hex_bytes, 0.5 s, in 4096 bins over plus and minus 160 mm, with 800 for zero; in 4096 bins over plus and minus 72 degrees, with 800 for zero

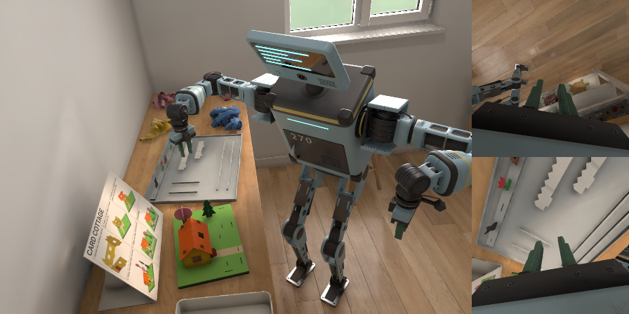R -317 901 1377, 2 100 -3, 75 0 66, 30. L 432 884 799, 0 100 0, -60 0 -80, 30. Base. Camera 1036, -6 57 82, 100 10 0

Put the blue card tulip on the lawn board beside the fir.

DD5A7D8B68177FCA94B9A800800800800800800BA7800800800
